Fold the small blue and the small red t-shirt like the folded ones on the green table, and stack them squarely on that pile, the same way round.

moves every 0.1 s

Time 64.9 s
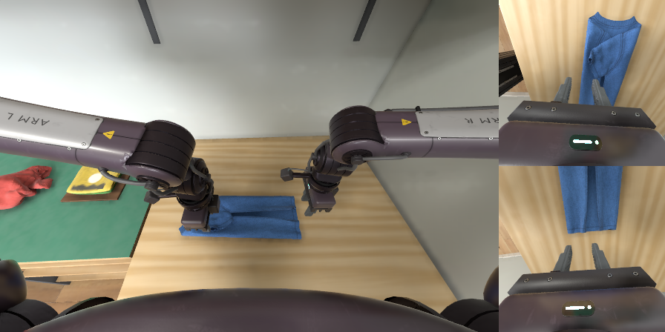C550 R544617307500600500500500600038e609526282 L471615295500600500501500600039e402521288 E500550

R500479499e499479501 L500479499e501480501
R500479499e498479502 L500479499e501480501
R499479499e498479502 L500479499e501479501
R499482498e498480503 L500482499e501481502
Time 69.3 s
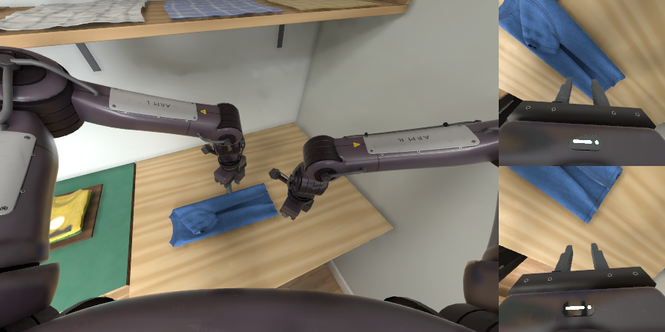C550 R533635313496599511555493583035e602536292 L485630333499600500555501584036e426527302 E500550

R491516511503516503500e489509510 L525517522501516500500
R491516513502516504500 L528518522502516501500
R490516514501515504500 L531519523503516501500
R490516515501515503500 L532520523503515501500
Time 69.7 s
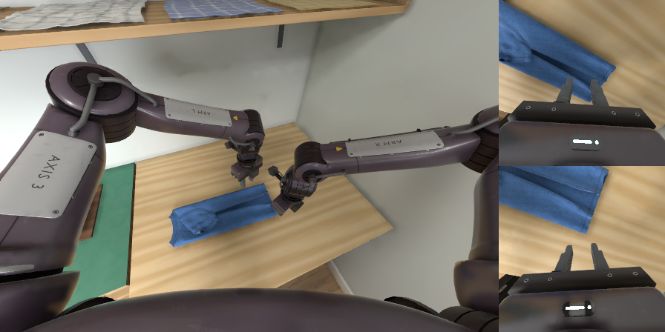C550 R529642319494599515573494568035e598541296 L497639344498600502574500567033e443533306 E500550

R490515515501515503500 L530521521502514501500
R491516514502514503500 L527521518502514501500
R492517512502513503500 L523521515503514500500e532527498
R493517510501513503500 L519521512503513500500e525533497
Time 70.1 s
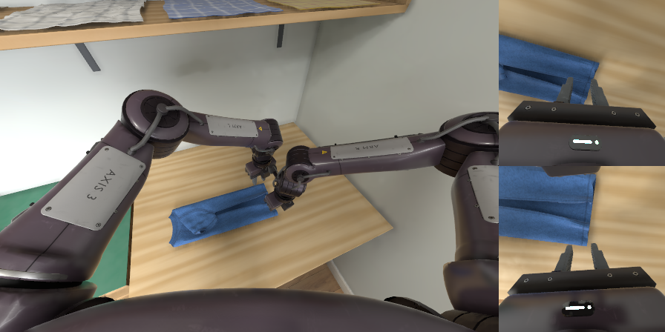C550 R525651326493598519588497547035e594547299 L511649353497600506588500547033e460543306 E500550

R494516507501512503500 L513521509502512501500e522533496
R496517505501511503500 L508521505502511501500e517527495
R497517502501508502500 L504520502501508500500e512524496
R498517500501506501500 L501519500501505500500e508523496
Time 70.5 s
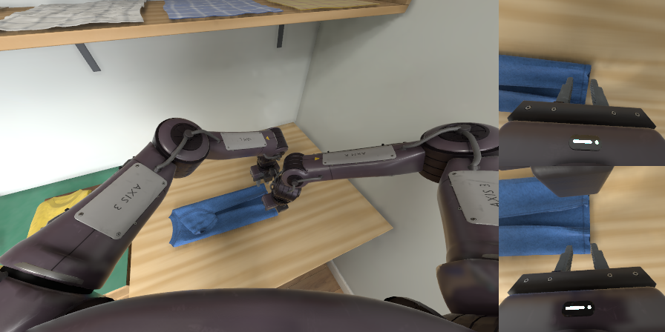C550 R524659328492597521594500534035e592553300 L514659356497600507594500534033e466555305 E500550

R499517499 L499518499501503500500e506523496
R500517499 L498516499e505520495
R499510499 L499510498
hold
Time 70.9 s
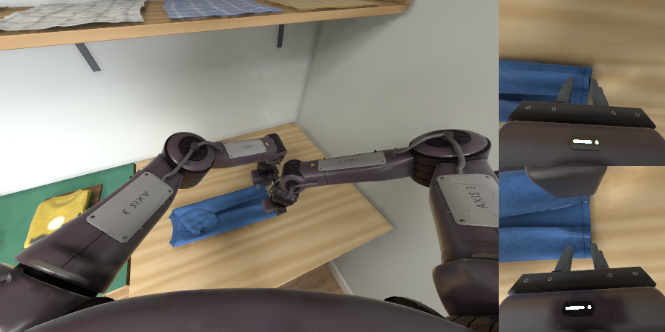C550 R524665328493597521595500532035e590557300 L515665356497600508595500532033e468562304 E500550

hold
hold
L498498499
hold
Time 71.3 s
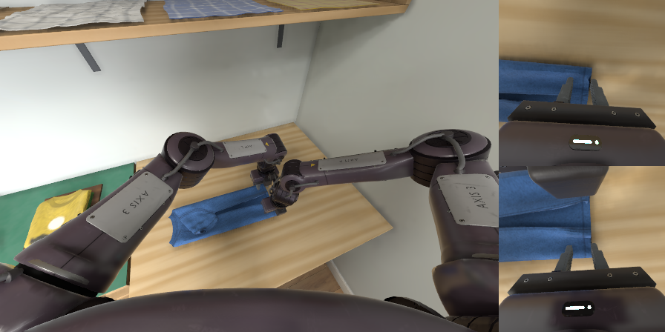C550 R524665328493597521595500532035e590557301 L515665356497600508595500532033e468562304 E500550

L498498499
L498498499
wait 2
R499501499 L498501498
R499504499 L497504498
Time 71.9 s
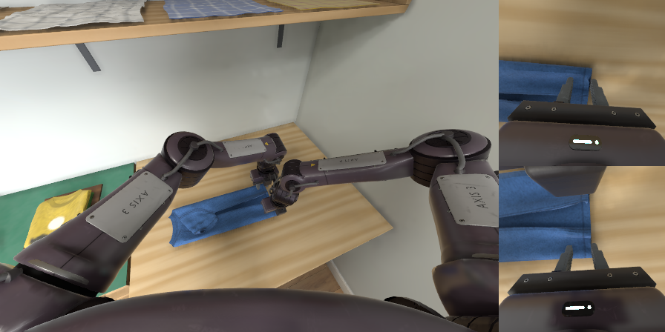C550 R524665328493597521595500532035e590557301 L514665356497600508595500532033e468562304 E500550

R499506499 L497506498e503511497
R499507498 L497507498e503513497
R499508498 L497508497
R500507498500500500497 L496507497
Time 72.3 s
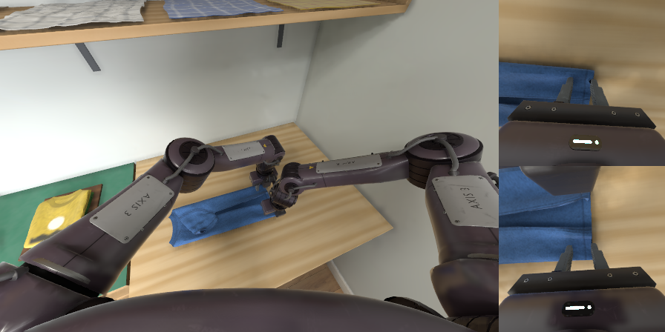C550 R524668328493597521595500532035e590559301 L514668356497600508595500532033e468565303 E500550

R500505499500500500496 L497506498
R499504499500500500508 L497504498
R499503498 L498502498
hold
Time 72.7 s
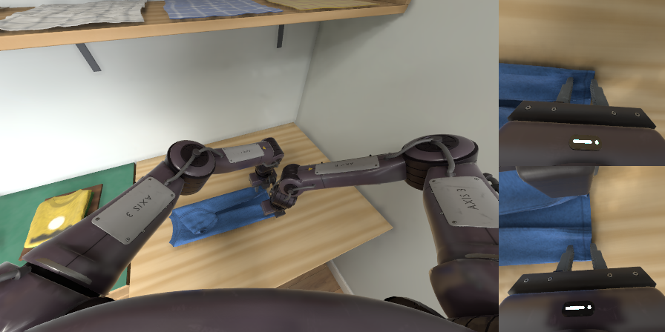C550 R524670328493597521595500532032e589560301 L513670356497600508595500532033e468566303 E500550

hold
hold
hold
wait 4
R500503498500500500496 L498502498500500500495
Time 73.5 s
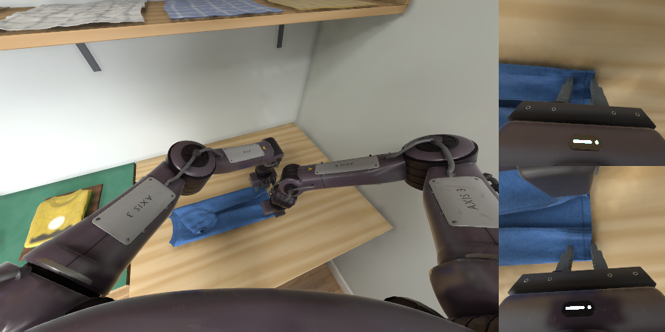C550 R524670328493597521595500532033e589560301 L513670356497600508595500532033e468566303 E500550

R499503498
R499503498500500500490 L497501498500500500490
R498503498 L496501497
R497503497499500500492 L495502497500500500490
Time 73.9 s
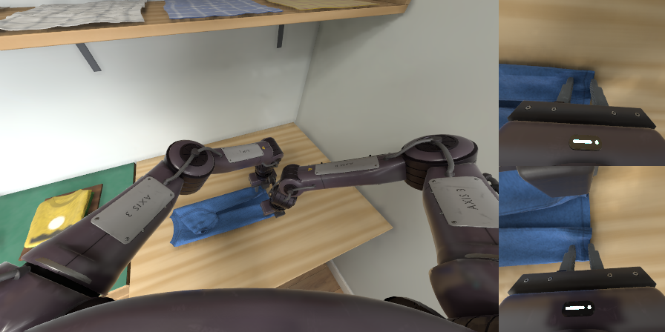C550 R523670328492597522595500533024e589560301 L513670356497600508595500532026e467566304 E500550

R496503497 L496502497500500500490
R497503497499500500495e495501502 L496501497500500500490
R497503497e495500502 L496501498500500500495
R496503497500500500493 L496501498500500500493
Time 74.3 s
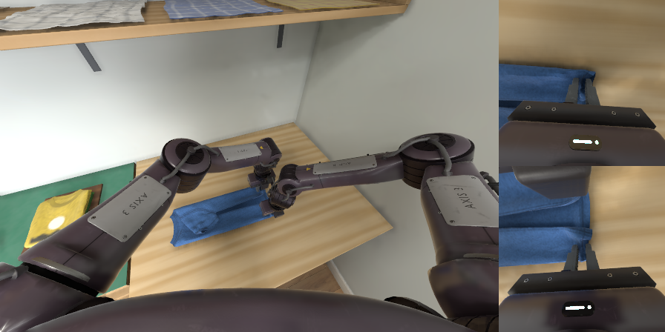C550 R522670328493597521595500532013e588559302 L512670356498600508595500532012e466566304 E500550

R495503496500500500493 L495501497500500500494
R495503496 L494501497
R495503497 L494501497
R496503497
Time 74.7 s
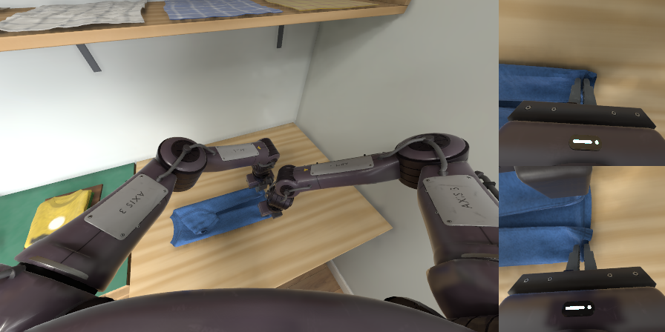C550 R521670328493597522595500532008e587560302 L510670355498600509595499532004e463565305 E500550

hold
hold
hold
R497497497500500500500 L496495498
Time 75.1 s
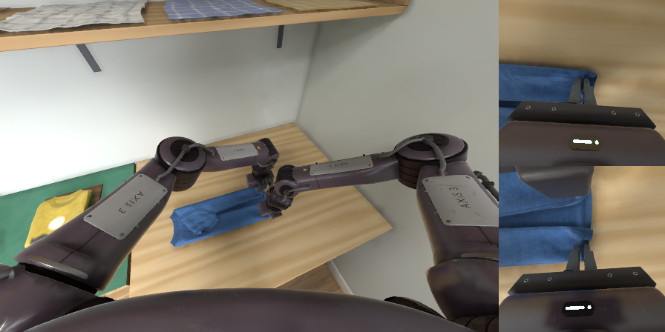C550 R520670327493597522595500532008e586560303 L510670355498600508595500532004e463565305 E500550

R495491496501500501500 L494489497
R493485497502500501500 L493483497
R493480497502500501500 L493480496501500501500
R491478496503500501500e499488502 L490478495
